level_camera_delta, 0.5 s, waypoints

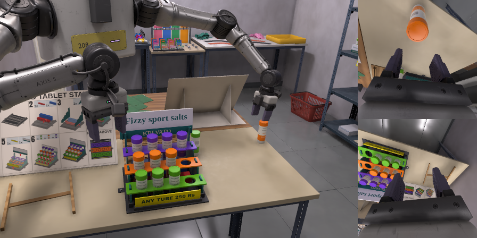R -170 335 643, 0 100 1, -76 0 -65, 60. L 378 543 1213, -15 99 -8, 48 0 -88, 59. Base. Camera 695, 1 42 91, 100 -2 0

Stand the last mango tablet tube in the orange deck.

R500500500 L527506523501499500500 B500500500
